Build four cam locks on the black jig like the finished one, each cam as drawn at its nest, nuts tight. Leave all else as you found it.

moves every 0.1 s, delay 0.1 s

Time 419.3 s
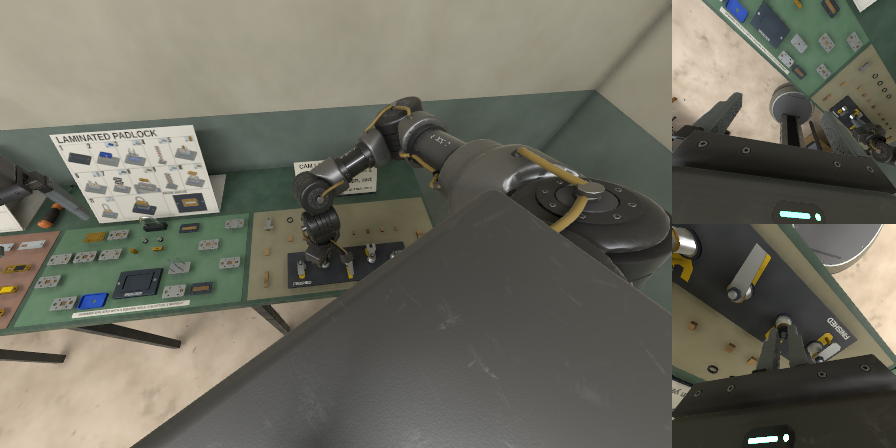C558 R494675331500600500452500412017e538582366 L383587304500600500581500558110e375502244 E464558

hold
R501499499500489500500
R500499500500472500500e497494502
R500500500500457500500
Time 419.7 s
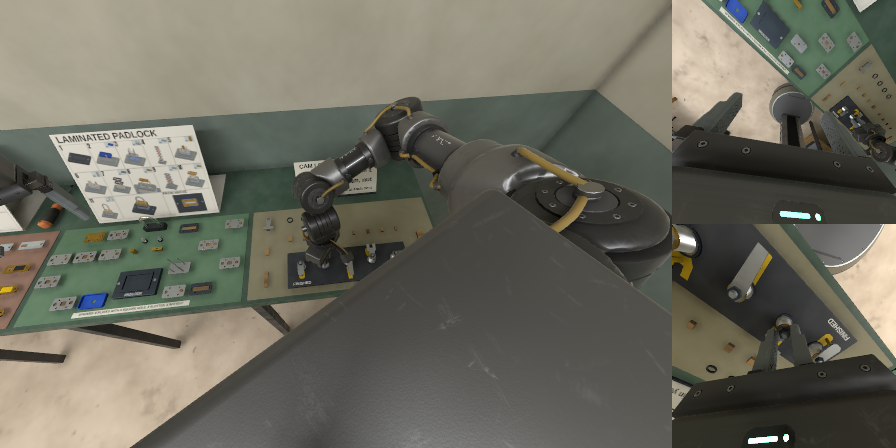C558 R494675331500600500457500410019e538582366 L383587304500600500581500558110e375502244 E464558

R500500500500447500500
R500500500500441500500e495492502
R500499500500439500500
R500500499500440500500
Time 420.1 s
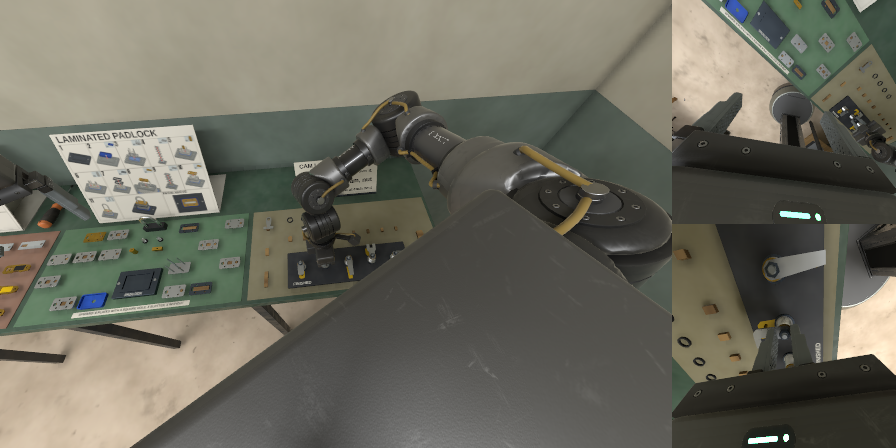C558 R494675331500600500539500408019e535579366 L383587304500600500581500558110e375502244 E464558

R500500500500440500500e494491502
R500500500500440500500
R500499500500440500500
R500499500500440500500e495491502
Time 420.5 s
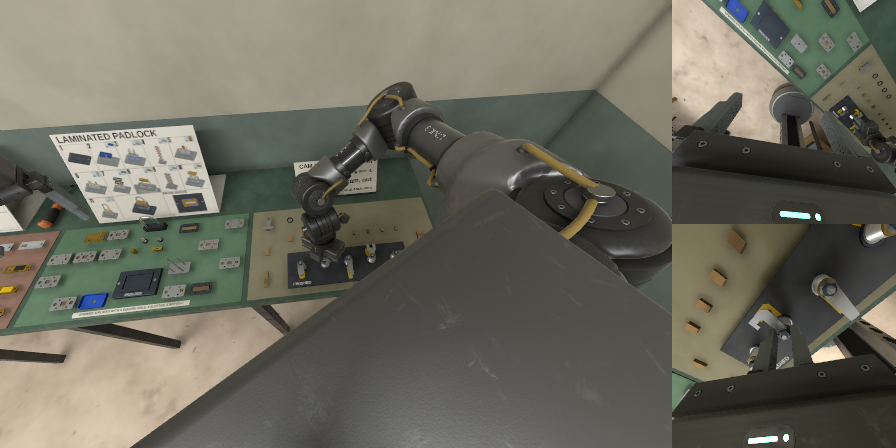C558 R494675331500600500592500462019e533576367 L383587304500600500581500558110e375502244 E464558

R500500500500440500500
R500500500500441500500e493490501
R501500500500441500500
R500499500500440500500
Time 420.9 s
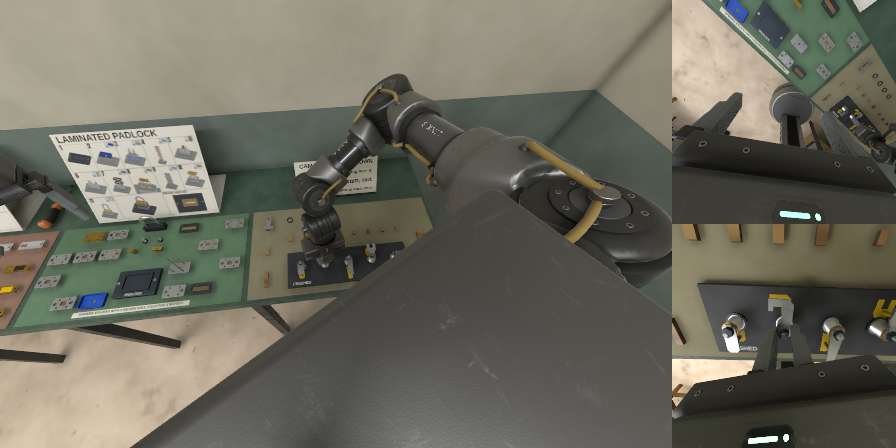C558 R494675331500600500588500547019e531572367 L383587304500600500581500558110e375502244 E464558

R500500499500440500500e493491501
R500500500500440500500
R500500500500440500500e500500500
R500500500499444500500
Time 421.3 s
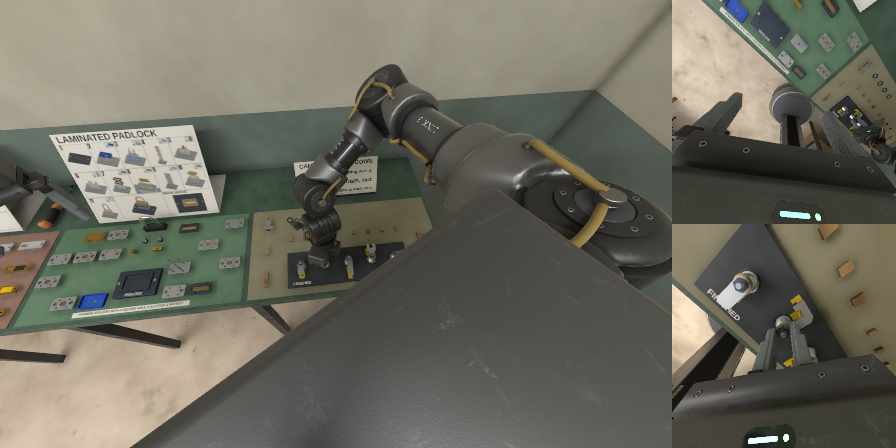C558 R494675331500600500509500600019e528569368 L383587304500600500581500558110e375502244 E464558

R501500500500449500500
R500499500500464500481
R500500499500483500500
R500500500
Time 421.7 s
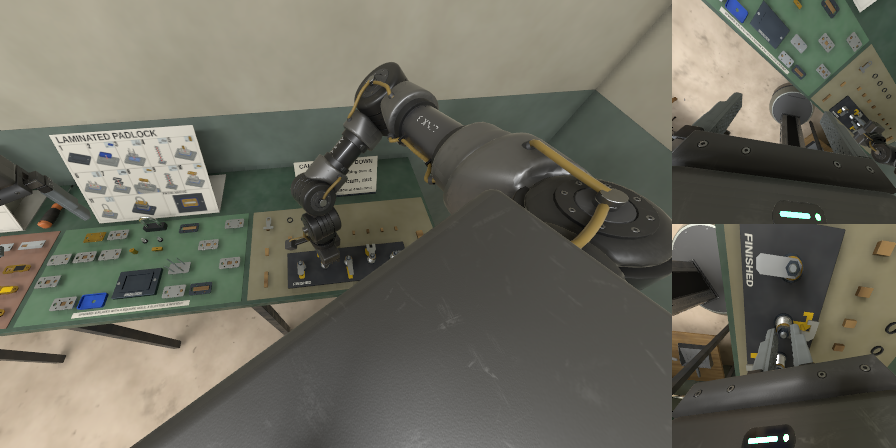C558 R494674331500600500449500586017e527568368 L383587304500600500581500558110e375502244 E464558

hold
hold
R500500500500500500500
R500500500500510500500
R500500500500527500500
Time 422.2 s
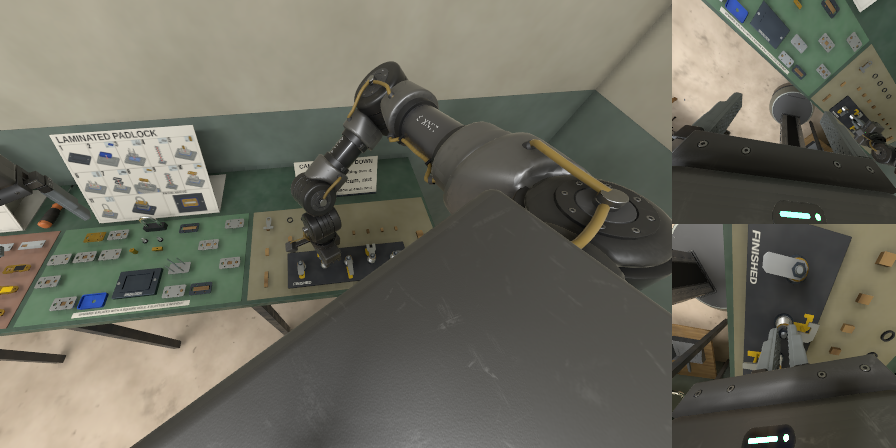C558 R494675331500600500447500585012e527568368 L383587304500600500581500558110e375502244 E464558

R500500500500543500500
R500500500500554500500
R500500500500558500500e506507500
R500500500500560500500
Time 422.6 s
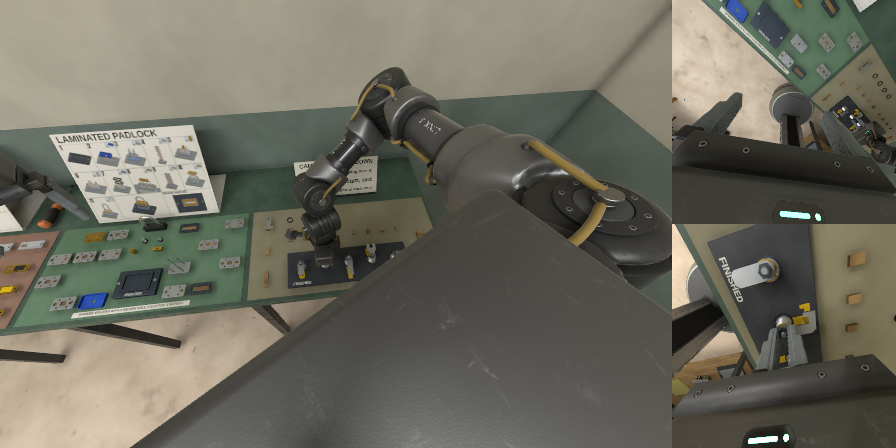C558 R494674331500600500501500600012e530571368 L383587304500600500581500558110e375502244 E464558

R500500500500560500500
R500500500500560500500
R500501500500560500500e505507499
R500501500500560500500
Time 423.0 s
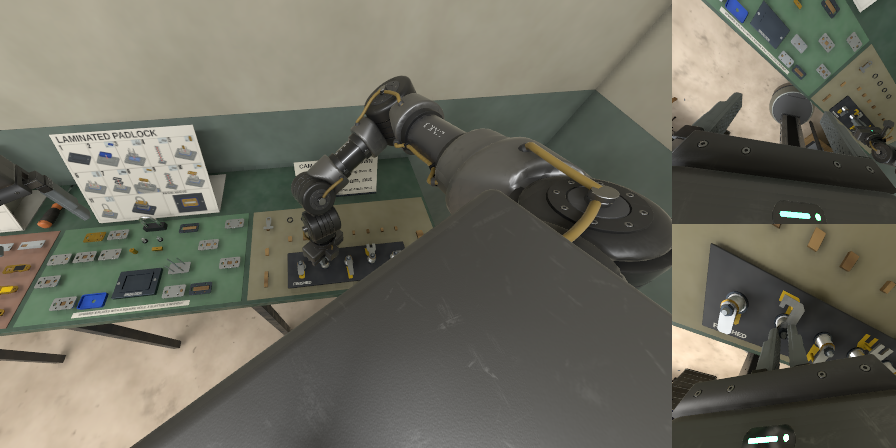C558 R494674331500600500578500563012e533574367 L383586304500600500581500558110e375502244 E464558

R500501500500560500500
R500500501500560500500
R500500501500560500500e504507498
R500501501500560500500
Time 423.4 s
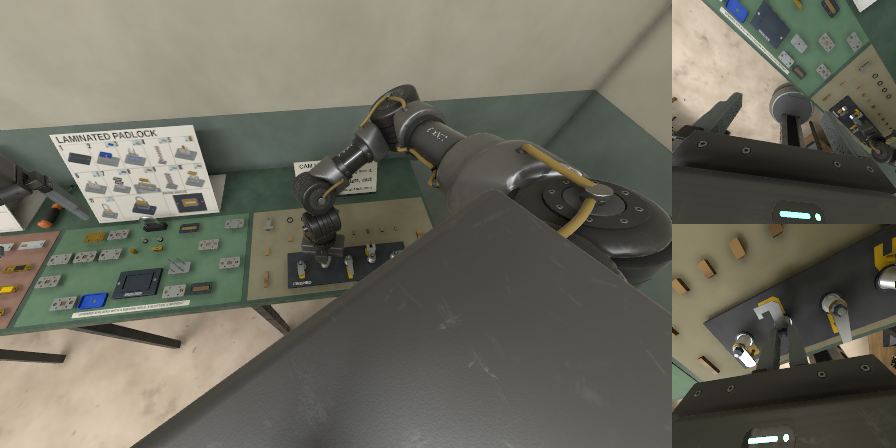C558 R494675331500600500598500480012e536578367 L383587304500600500581500558110e375502244 E464558

R500501500501560500500
R500501500501560500500
R500501500500559500500e502506498
R500501500499560500500
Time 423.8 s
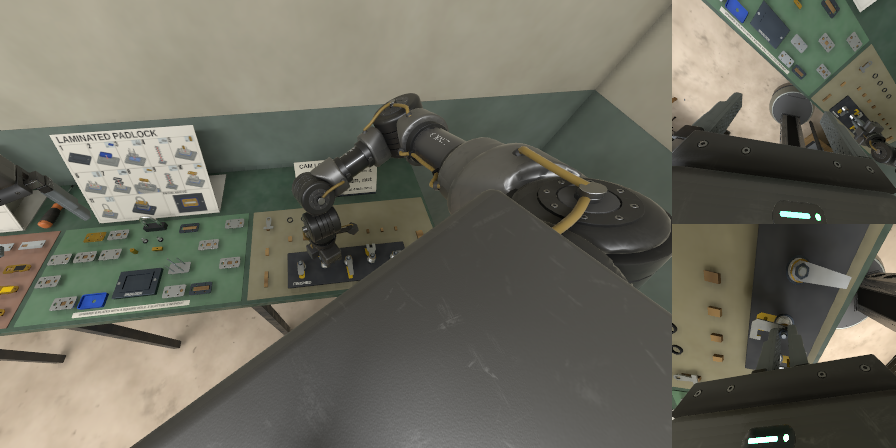C558 R494675331500600500537501407012e538582366 L383587304500600500581500558110e375502245 E464558

R500501500500557500500e498497501
R500501500500551500500
R500501500500536500500
R500501500500518500500
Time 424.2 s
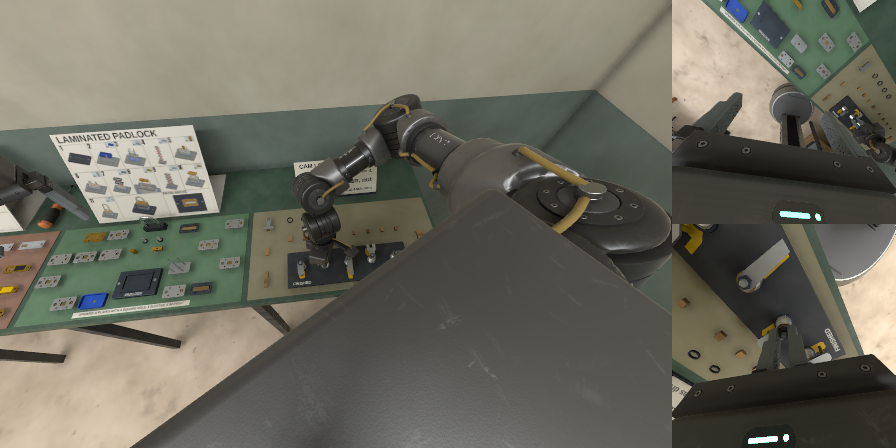C558 R494675331500600500460500408012e538582366 L383587304500600500581500558110e375502245 E464558

hold
hold
hold
R500500500500499500510
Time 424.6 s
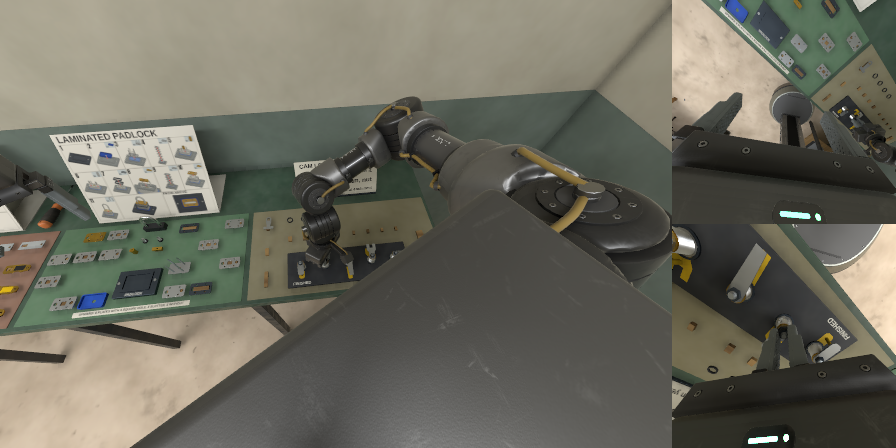C558 R494675331500600500452500412012e538582366 L383587304500600500581500558110e375502244 E464558

R500500500500499500507
hold
hold
R500500500500490500500e497496501
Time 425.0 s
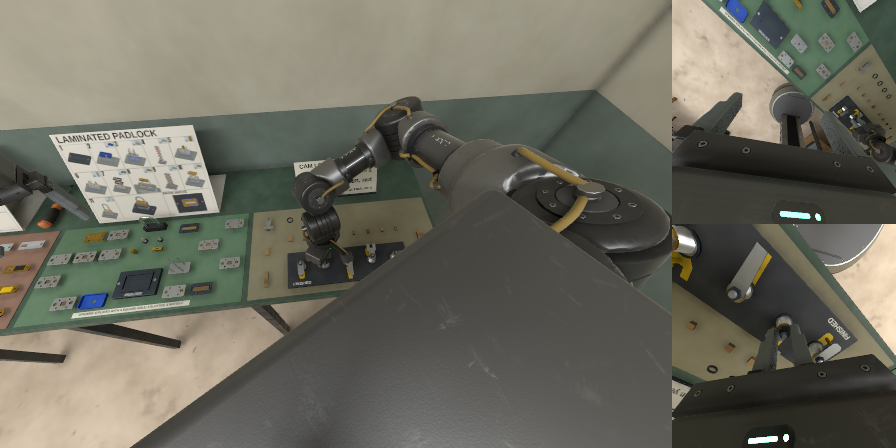C558 R494675331500600500453500412019e538582365 L383587304500600500581500558110e375502244 E464558

R500500500500473500500
R500500500500457500500
R500500499500447500500
R500500500500442500500e494491502
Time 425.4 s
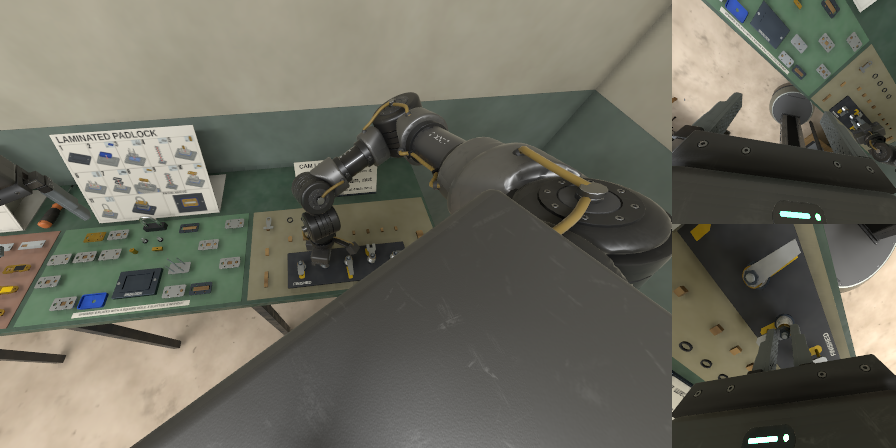C558 R494675331500600500507500400019e536580366 L383587304500600500581500558110e375502244 E464558

R500500500500440500500
R501500500500440500500
R500500500500440500500e494491502
R500500500500441500500
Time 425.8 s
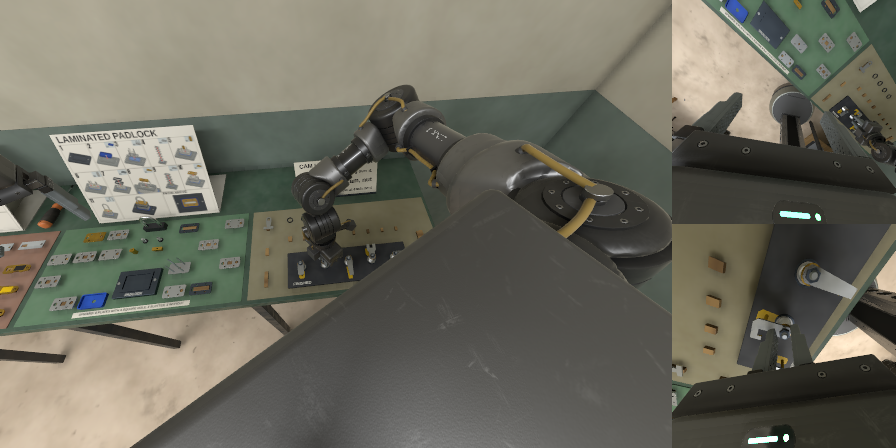C558 R494675331500600500575500434019e535577367 L383587304500600500581500558110e375502244 E464558

R500500500500440500500
R500499499500440500500
R500499500500440500500e493491501
R500500500500440500500
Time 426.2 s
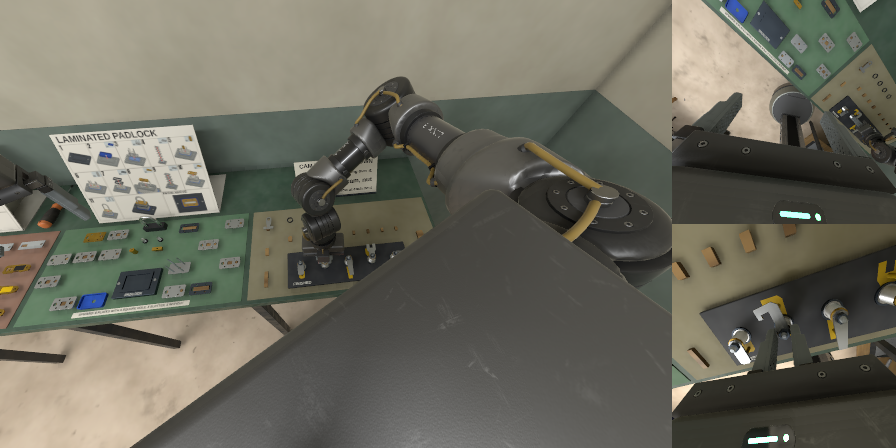C558 R494675331500600500599500515019e532574367 L383587304500600500581500558110e375502244 E464558

R500500500500439500500e492489501
R500500500500440500500
R500500500500440500500
R500500500500440500500e501499501
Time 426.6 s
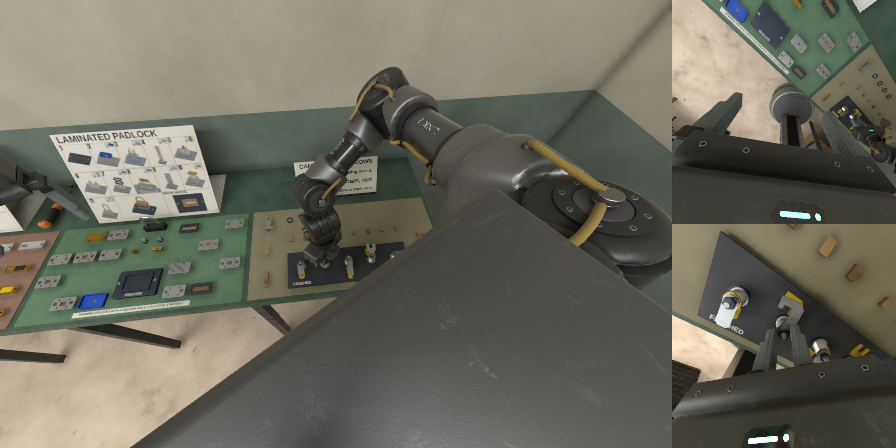C558 R494675331500600500551500586019e528570368 L383587304500600500581500558110e375502244 E464558

R500499500500439500500
R501500500500443500500
R500500500500450500500e499499500
R500500499499464500481e505505500
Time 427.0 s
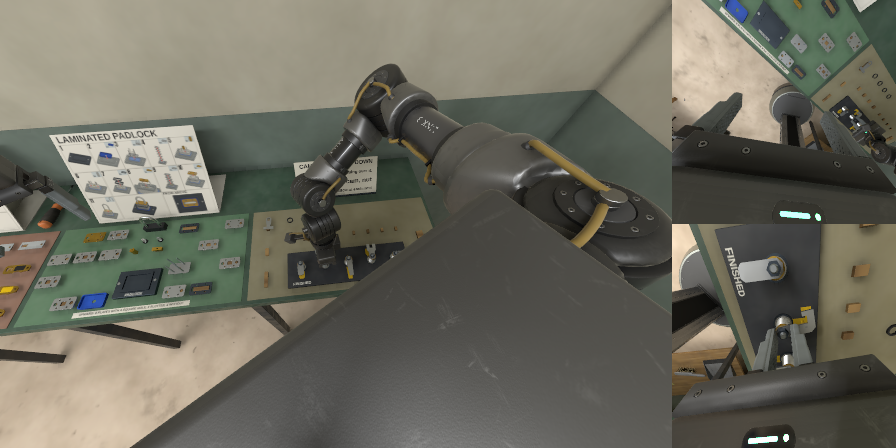C558 R494675331500600500469500595019e527569367 L383587304500600500581500558110e375502244 E464558

R500500500500483500500
R500500500500495500500
hold
R500500501500506500500
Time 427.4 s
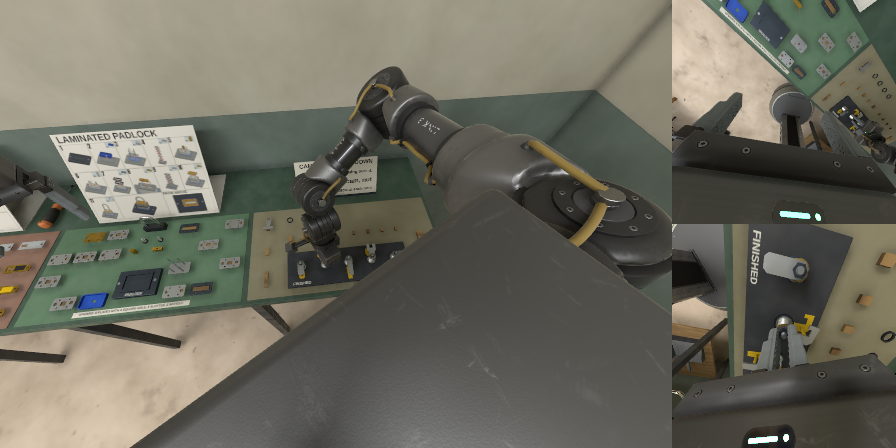C558 R494675331500600500447500585012e528570368 L383587304500600500581500558110e375502244 E464558

R500500501500516500500
R500500500500531500500
R500500500500546500500
R500500500500555500500
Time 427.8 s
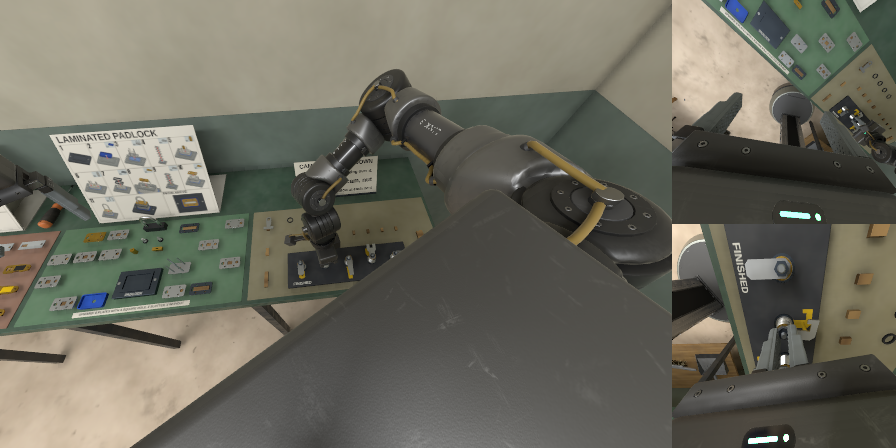C558 R494675331500600499487501599012e531572368 L383587304500600500581500558110e375502244 E464558

R500500500501559500500
R500500500501561500500e505508499
R500500500500561500500
R500500500500560500500
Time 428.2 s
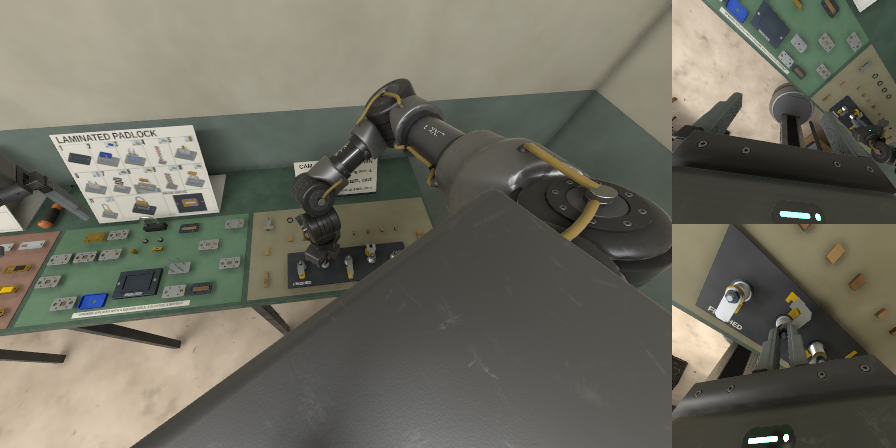C558 R494675331500600500560500580012e533575367 L383587304500600500581500558110e375502244 E464558

R500500500500560500500
R500500500500560500500e504506499
R500501500500560500500
R500501500500559500500
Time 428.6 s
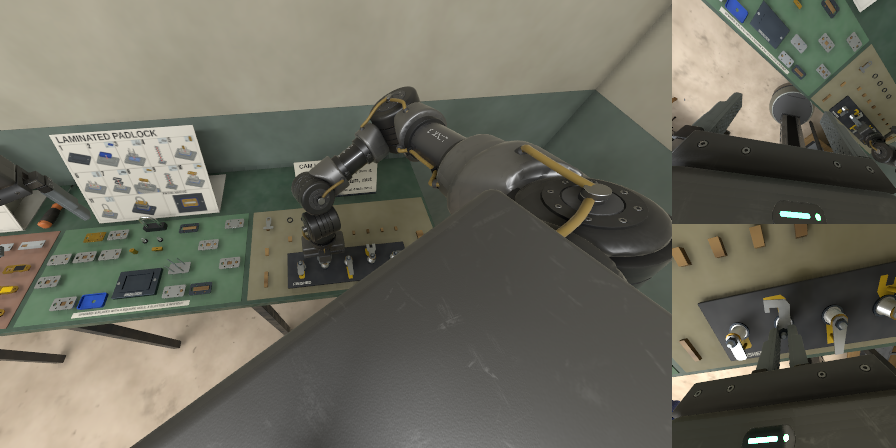C558 R494675331500600500600500505012e535578367 L383586304500600500581500558110e375502244 E464558

R500500500500560500500
R500500500500552500500
R500500500500538500500e500503498
R500500500500531500500
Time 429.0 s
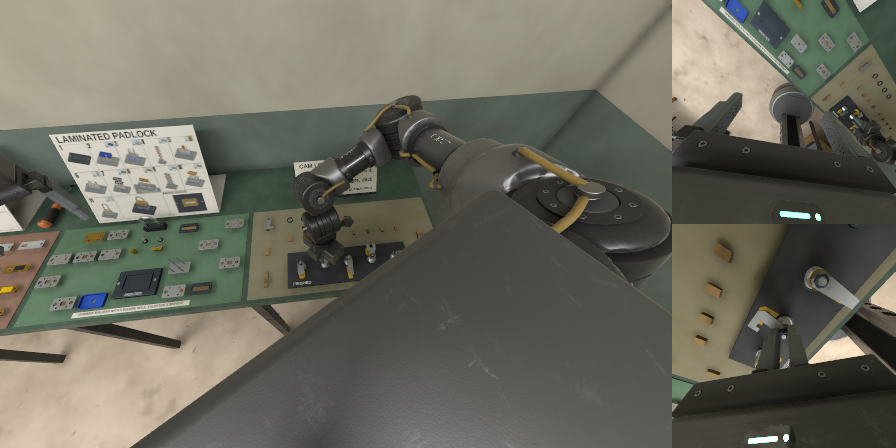C558 R494675331500600500573500432012e538582366 L383586304500600500581500558110e375502244 E464558

R500500500500532500500
R500500500500535500500e498498500
R500500500500535500500e495493502
R500500500500535500500
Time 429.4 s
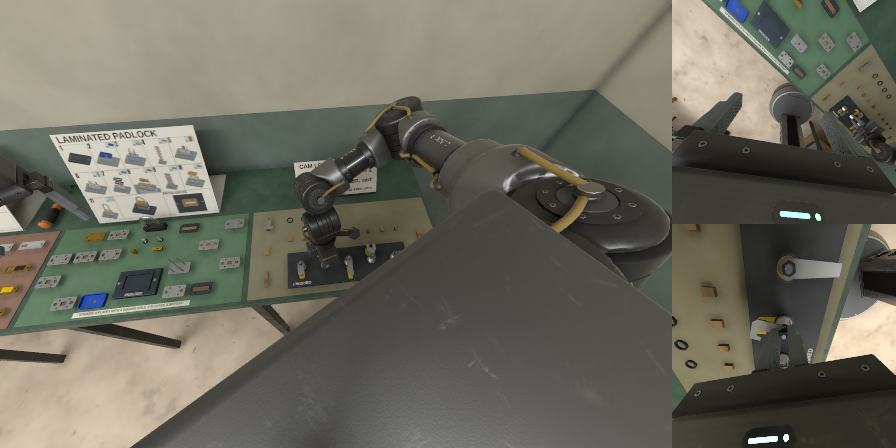C558 R494675331500600500533500406012e538582366 L383587304500600500581500558110e375502244 E464558

R500500500500536500500
R500500500500529500500
R500500500500514500500
hold
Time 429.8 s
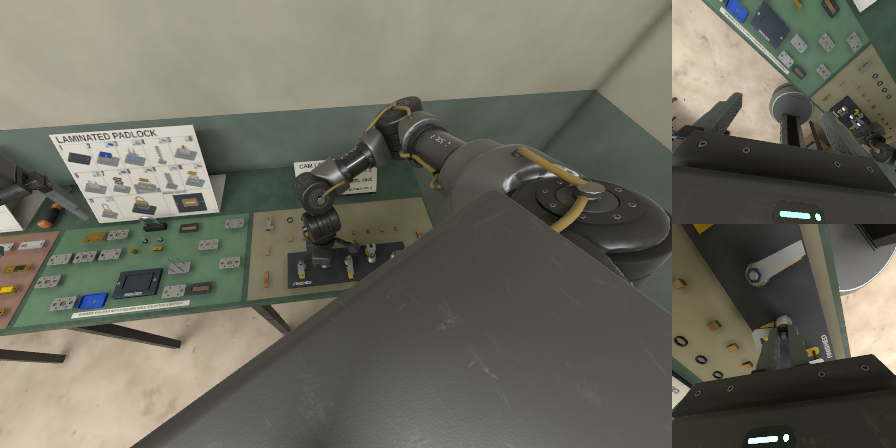C558 R494675331500600500490500400013e538582366 L383587304500600500581500558110e375502244 E464558

hold
R500500500500490500500
R500500500500479500500
R500500500500475500500e496495501
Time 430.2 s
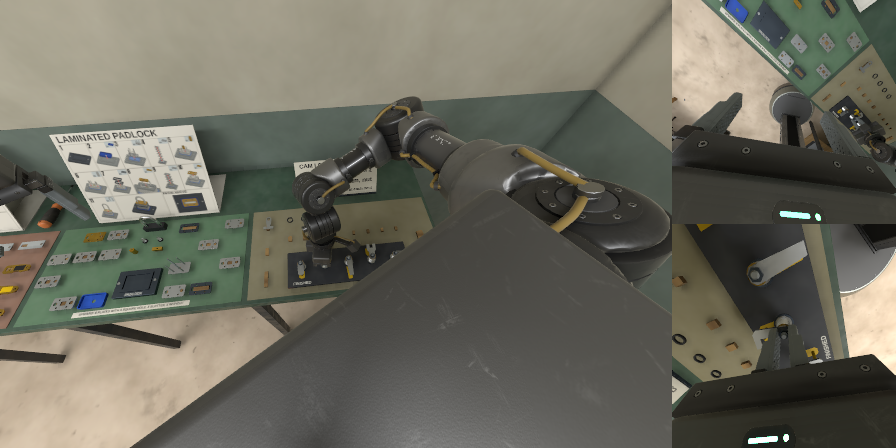C558 R494675331500600500504500400013e538582366 L383587304500600500581500558110e375502244 E464558

R500500500500476500510
R500500500500485500507
hold
hold
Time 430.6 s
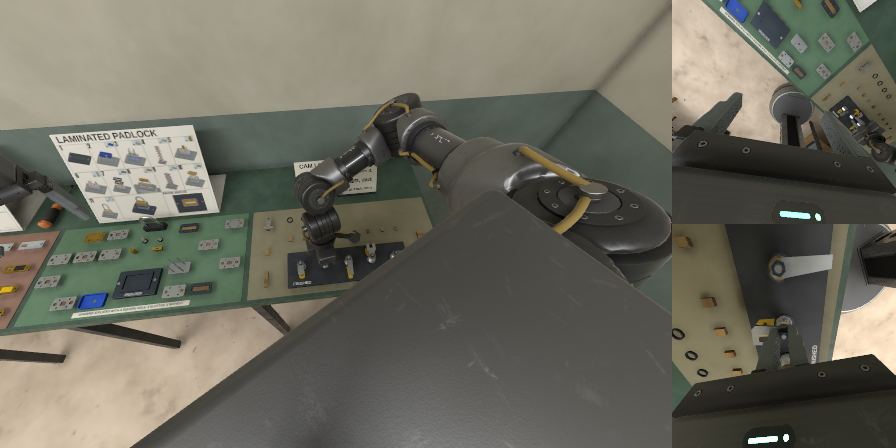C558 R494675331500600500527500404019e537581366 L383587304500600500581500558110e375502244 E464558

hold
hold
R500493500
R501485500500500500540
R503475501500500500540e495474507
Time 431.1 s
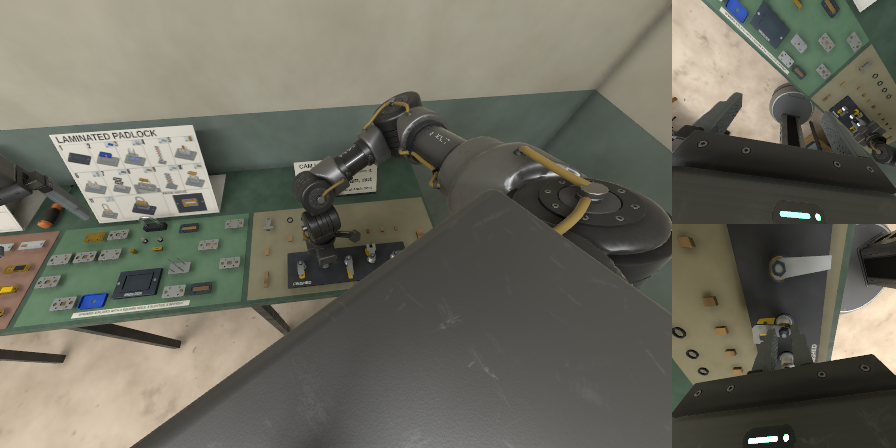C558 R494673331500600500527500404020e537580366 L383587304500600500581500558110e375502244 E464558

R507470501500500500540e496466509
R516468502500500500540e506466509
R527470503500500500540e518466510
R536472504500500500535e529470509
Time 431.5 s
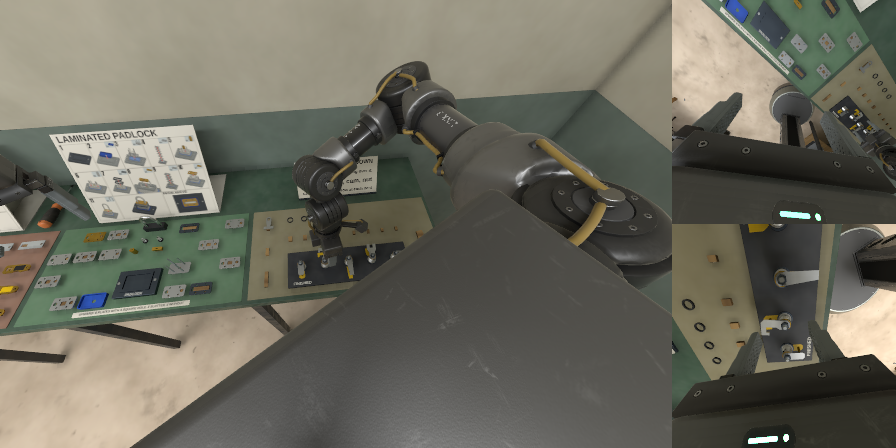C558 R499661332500600500527500404072e538568370 L383587304500600500581500558110e376502244 E464558

R541474504e537477506
R543476505e542479503
R541477505
R535479504
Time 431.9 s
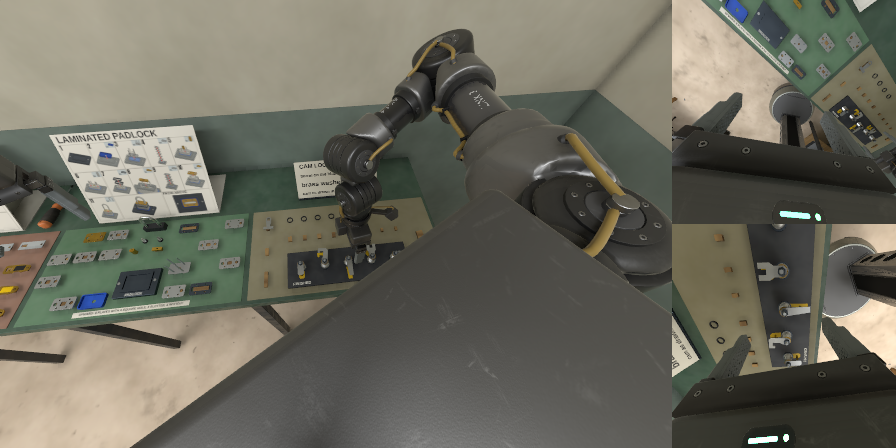C558 R516650334499600500527501404100e552557373 L383587304500600500581500558110e375502244 E464558

R528483503
R520489502
R512493501
R505497500
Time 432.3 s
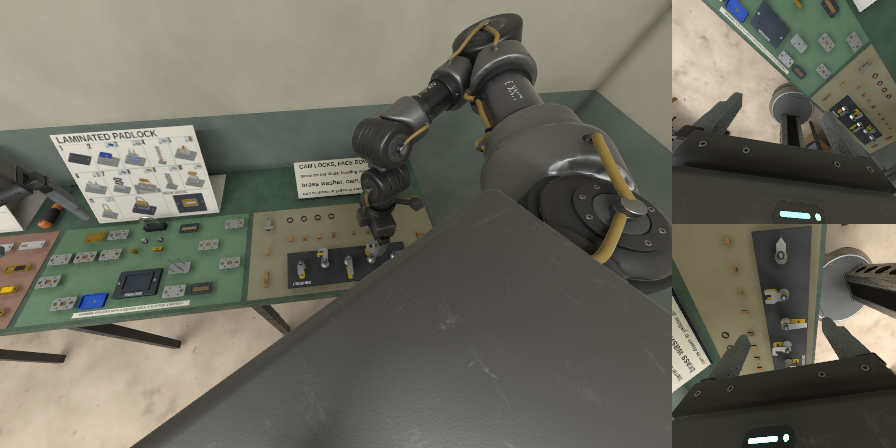C558 R526643335499600500527500404100e568551372 L383587304500600500581500558110e375502244 E464558

hold
hold
hold
hold
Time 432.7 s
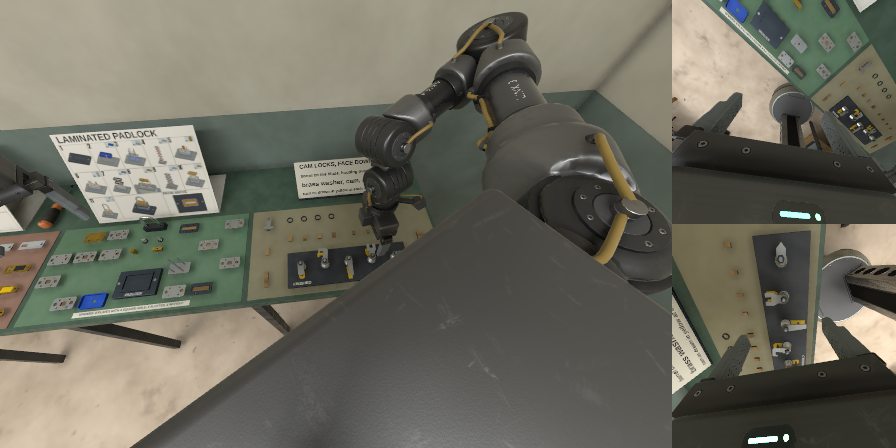C558 R527643335500600500527500404100e569551372 L383587304500600500581500558110e375502244 E464558

hold
hold
hold
hold
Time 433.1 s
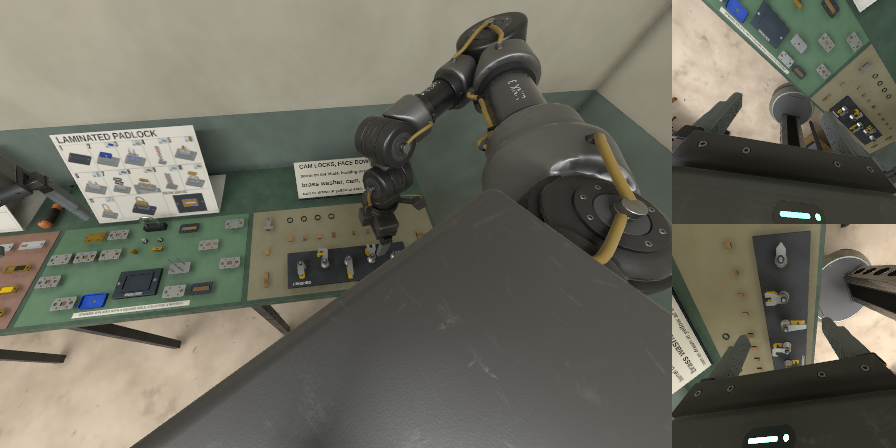C558 R527643335500600500527500404100e569551372 L383587304500600500581500558110e375502244 E464558

hold
hold
hold
hold
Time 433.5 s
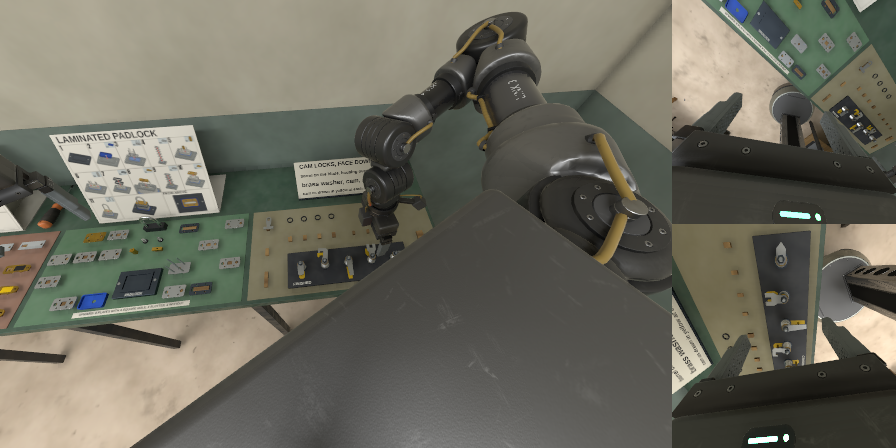C558 R527643335500600500527500404100e569551372 L383587304500600500581500558110e375502244 E464558

done
